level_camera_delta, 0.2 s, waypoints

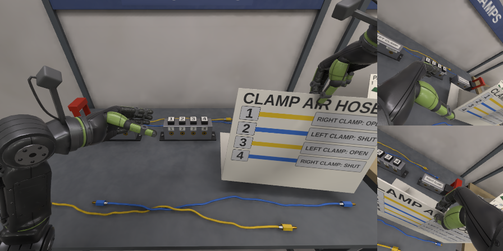R 332 200 374, -13 97 -18, 12 20 97, 0, tips 15 39 124, 23 52 124, 6 53 124, -10 43 56, -22 42 51. L -97 241 329, 93 31 20, 27 -19 -94, 96, tips 15 12 123, 21 -106 124, 4 -106 125, -13 -107 122, -28 -104 102. Base. Head 0 37. Camera 531, 0 61 79, 100 0 0

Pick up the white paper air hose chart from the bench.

R528500487500517500501t502515495i499494498m499494497r500500500l501499501 L501500500500500500500 B500500500
